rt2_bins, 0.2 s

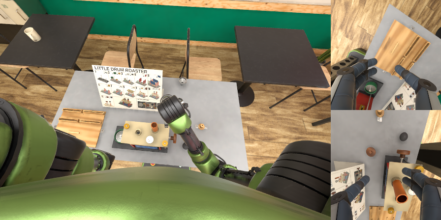R 344 21 248, -3 0 -100, -98 -19 3, 71, tips 0 -45 145, 12 43 146, -12 44 147. L 221 601 234, 0 0 -100, 91 41 0, 38, tips 0 28 145, 12 -27 146, -12 -27 146. Base. Camera 91 8 896, 40 4 -91, 10 -100 0

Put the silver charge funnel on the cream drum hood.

0 154 104 117 128 128 110 110 128 128 128 128 128 128 128 128 128 128 128 128 128 128 128 178 128 128 128 128 128 128 128 128 128 128 128 128
